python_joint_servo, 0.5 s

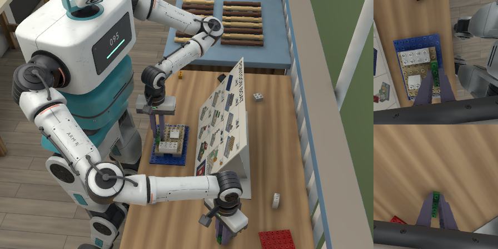R joints 64 27 -75 60 -111 80 -27, 568 -223 18, 0 0 -100, -86 51 0, 15. L joints 65 24 -102 131 58 -89 36, 228 61 55, 0 0 -100, -96 -29 0, 15. Torso joints 393. Base. Camera 692 -783 1067, -27 65 -71, 93 37 -1
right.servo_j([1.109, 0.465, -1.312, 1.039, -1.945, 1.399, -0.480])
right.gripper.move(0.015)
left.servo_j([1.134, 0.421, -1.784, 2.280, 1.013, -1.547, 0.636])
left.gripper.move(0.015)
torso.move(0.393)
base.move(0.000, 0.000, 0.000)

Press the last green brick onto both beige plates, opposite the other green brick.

right.servo_j([1.110, 0.466, -1.311, 1.042, -1.944, 1.400, -0.478])
right.gripper.move(0.000)
left.servo_j([1.126, 0.422, -1.792, 2.276, 0.998, -1.542, 0.634])
left.gripper.move(0.000)
